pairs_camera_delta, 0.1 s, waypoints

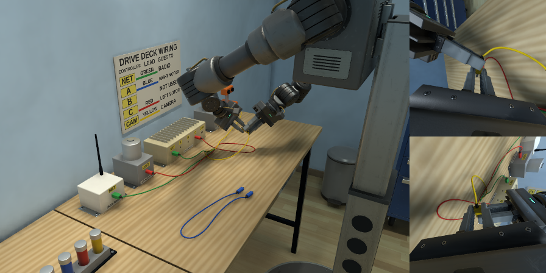R 178 -28 1404, -72 67 20, -61 -47 -64, 16. L 157 -35 1419, 66 50 55, -59 81 -3, 12. Base. Camera 681, 0 -91 -42

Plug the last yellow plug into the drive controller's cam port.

R: position x=+1 y=+0 z=+0 rotation rx=+0.3 ry=+0.0 rz=-0.3 grip=-16 | L: position x=+0 y=+0 z=-1 rotation rx=-0.1 ry=+0.1 rz=+0.0 grip=+18 | base forward=+0 left=+0 turn_left=+0.0
